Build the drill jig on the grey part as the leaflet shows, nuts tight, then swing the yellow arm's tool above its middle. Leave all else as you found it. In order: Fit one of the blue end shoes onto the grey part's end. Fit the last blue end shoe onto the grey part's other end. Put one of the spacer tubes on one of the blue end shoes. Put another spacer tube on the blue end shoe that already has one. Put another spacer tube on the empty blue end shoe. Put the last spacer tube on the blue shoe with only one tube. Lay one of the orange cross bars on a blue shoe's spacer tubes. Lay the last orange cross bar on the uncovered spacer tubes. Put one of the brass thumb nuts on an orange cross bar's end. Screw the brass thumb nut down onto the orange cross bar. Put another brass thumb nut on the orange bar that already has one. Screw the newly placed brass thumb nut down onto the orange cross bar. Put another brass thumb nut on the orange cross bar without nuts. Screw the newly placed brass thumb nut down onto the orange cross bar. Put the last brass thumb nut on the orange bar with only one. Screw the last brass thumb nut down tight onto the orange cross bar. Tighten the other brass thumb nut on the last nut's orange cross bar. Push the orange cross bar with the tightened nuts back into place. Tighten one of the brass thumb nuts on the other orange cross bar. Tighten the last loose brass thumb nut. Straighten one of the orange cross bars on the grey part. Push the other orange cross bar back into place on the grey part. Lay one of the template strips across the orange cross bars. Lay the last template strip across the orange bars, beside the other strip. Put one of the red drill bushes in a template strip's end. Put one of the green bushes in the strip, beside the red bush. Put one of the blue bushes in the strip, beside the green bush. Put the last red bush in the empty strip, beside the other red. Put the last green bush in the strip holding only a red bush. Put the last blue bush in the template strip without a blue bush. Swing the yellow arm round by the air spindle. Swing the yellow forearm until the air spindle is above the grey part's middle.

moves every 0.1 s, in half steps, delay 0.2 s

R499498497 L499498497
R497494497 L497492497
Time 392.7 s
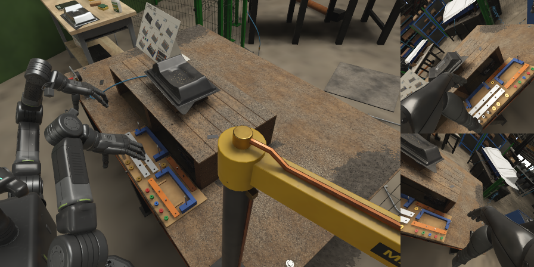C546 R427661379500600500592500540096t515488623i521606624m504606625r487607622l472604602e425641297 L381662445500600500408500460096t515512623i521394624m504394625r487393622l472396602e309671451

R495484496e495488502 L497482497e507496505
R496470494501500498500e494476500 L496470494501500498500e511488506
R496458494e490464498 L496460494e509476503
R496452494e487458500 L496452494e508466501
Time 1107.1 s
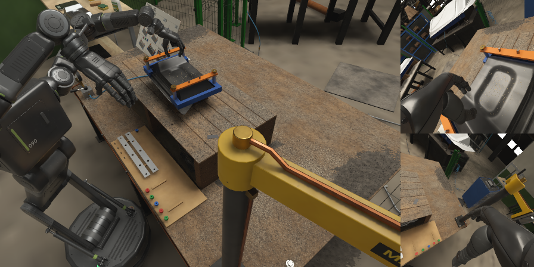C546 R431613399500600500594500466096t515488623i521606624m504606625r487607622l472604602e367593345 L458666548499600501400499497042t515482624i524425626m507425625r490460566l479461560e357626549

L527496450500540500500
L530496449500540500500
L530498447500540500500
L531498445500542500500
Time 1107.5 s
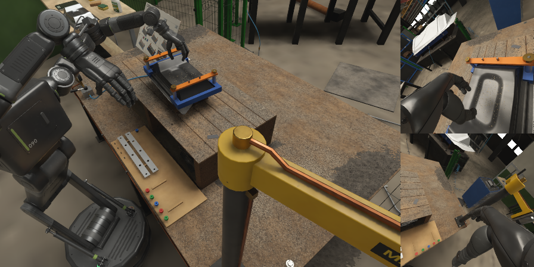C546 R431613399500600500594500466096t515488623i521606624m504606625r487607622l472604602e367593345 L464665538500600500403500525042t515482624i524425626m507425625r490460566l479461560e366634549

L531498445500540500500
L532498444500540500500
L532500444500540500500
L532500444500540500500
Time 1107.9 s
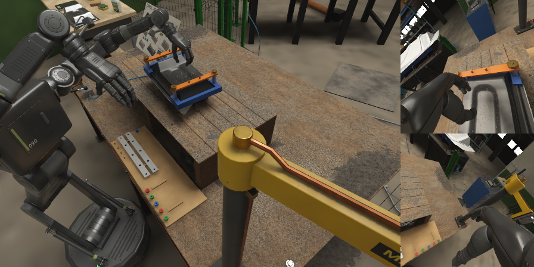C546 R431613399500600500594500466096t515488623i521606624m504606625r487607622l472604602e367593345 L471666528500600500414500552042t515482624i524425626m507425625r490460566l479461560e381647544

L533500440500540500500
L534504438500540500500
L533506440500540500500
L528512447500536500500
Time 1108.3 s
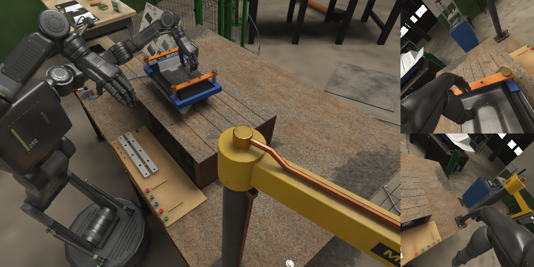C546 R431613399500600500594500466096t515488623i521606624m504606625r487607622l472604602e367593345 L478666516500600500432500574042t515482624i524425626m507425625r490460566l479461560e397655534

L522520459501528498500
L512520474501516498500
L502510490500506500500
hold
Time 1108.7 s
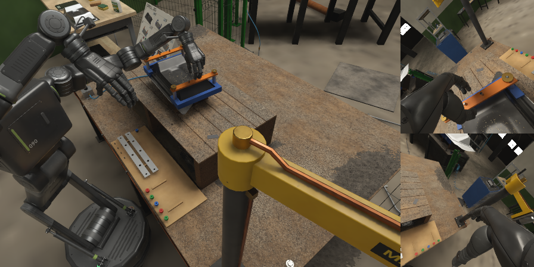C546 R432613399499600500594500466096t515488623i521606624m504606625r487607622l472604602e367593345 L483670507500600500449500586042t515482624i524425626m507425625r490460566l479461560e405656526

hold
hold
L499508497t500499500i500502500
L500520496501500498500t500495499i500504499m499502499l500499499
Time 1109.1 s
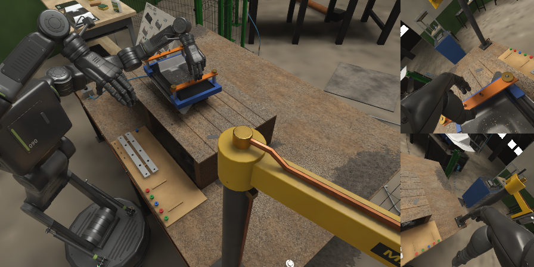C546 R431613399499600500594500466096t515488623i521606624m504606625r487607622l472604602e367593345 L483671507500600500449500586042t515482624i524425626m507425625r490460566l479461560e405656525

L497526497t500498500i500501500m499502500l500499500
L496524499
L496514499
hold
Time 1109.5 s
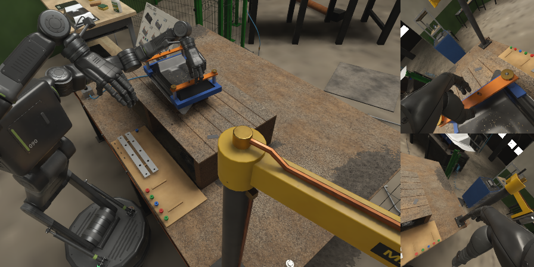C546 R432613399499600500594500466096t515488623i521606624m504606625r487607622l472604602e367593345 L483676507500600500449500586038t515479624i524427626m506427625r490460566l479460560e404658526

hold
Lt500498500i500504500m500503500l500501500
Lt500496500i500506500m500505500
Lt500495500i500506500
Lt500496500i500507500m500505500
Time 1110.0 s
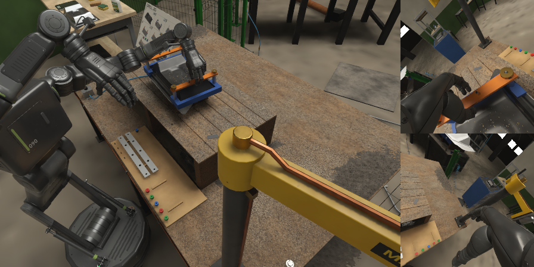C546 R432613399499600500594500466096t515488623i521606624m504606625r487607622l472604602e367593345 L483677507500600500449500586035t515479624i524429626m506429625r490460566l479461560e404659527

Lt500496500i500507500m500505500
Lt499500500i500502499m500505500
L496498499t500499500i500504499m501500500
Lt501488497i499508498m500504498r500500499l500499499
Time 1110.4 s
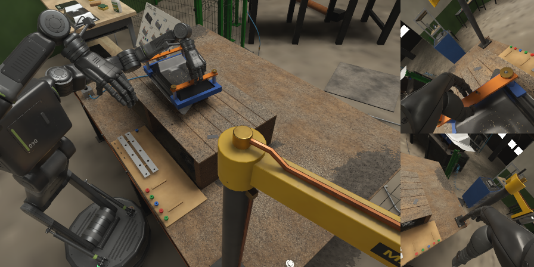C546 R432613399499600500594500466096t515488623i521606624m504606625r487607622l472604602e367593345 L484677507500600500449500586026t515475625i524435626m506434626r490460566l479461560e404659527

Lt502477493i498513496m500509496r500500497l501500497
Lt503471490i497516495m499513495l501500497
Li497516494r500500497l501499497
Li498517494r500500497l501500497
